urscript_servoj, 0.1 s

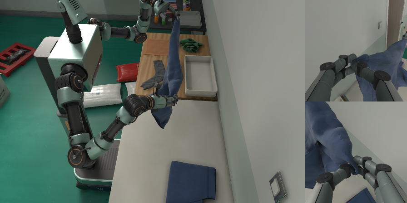R joints 23 55 126 79 -64 65, 544 -229 541, 69 60 -42, 73 -60 34, 0, tips 0 -8 146, 12 3 147, -12 4 148. L joints 56 32 121 69 -92 80, 544 190 705, 73 -62 -30, -69 -67 -29, 0, tips 0 -2 144, 12 -7 149, -12 -8 142. Torso joints 832. Base. Camera 488 -969 1336, -4 67 -74, 100 7 1
servoj([0.4095, 0.9631, 2.1975, 1.3706, -1.1113, 1.1430]) # right
rq_move(255) # right
set_thumb([0.000, -0.008, 0.146]) # right
set_index([0.012, 0.003, 0.147]) # right
set_middle([-0.012, 0.004, 0.148]) # right
servoj([0.9753, 0.5631, 2.1159, 1.2079, -1.5995, 1.3984]) # left
rq_move(255) # left
set_thumb([0.000, -0.002, 0.144]) # left
set_index([0.012, -0.007, 0.149]) # left
set_middle([-0.012, -0.008, 0.142]) # left
set_torso([0.832])
set_base([0.000, 0.000, 0.0000])

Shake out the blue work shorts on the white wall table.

servoj([0.5897, 0.7793, 2.1036, 1.3035, -1.3265, 1.1118]) # right
set_thumb([0.000, 0.023, 0.126]) # right
set_index([0.012, -0.021, 0.132]) # right
set_middle([-0.012, -0.024, 0.131]) # right
servoj([1.0938, 0.4571, 1.9902, 1.1360, -1.6818, 1.3381]) # left
set_thumb([0.000, -0.027, 0.125]) # left
set_index([0.012, 0.024, 0.131]) # left
set_middle([-0.012, -0.001, 0.139]) # left
set_base([0.000, 0.000, 0.0004])
